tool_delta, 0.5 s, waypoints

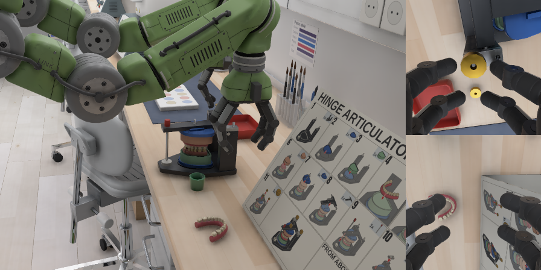R 93 381 830, 0 100 0, 96 0 28, 53, tips 19 -34 147, 18 34 147, -18 34 146, -18 -34 146. L 58 399 1114, -1 100 0, -100 -1 -8, 31, tips 18 23 147, 18 -24 147, -18 -16 144, -18 16 145. Base. Camera 1396, 2 41 91, 100 -4 0

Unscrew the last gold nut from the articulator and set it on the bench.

R500500500t500500500i500500500m500499500r500501500 L511484500500500634499t501500500i500501500m500493502r500507502 B500500500
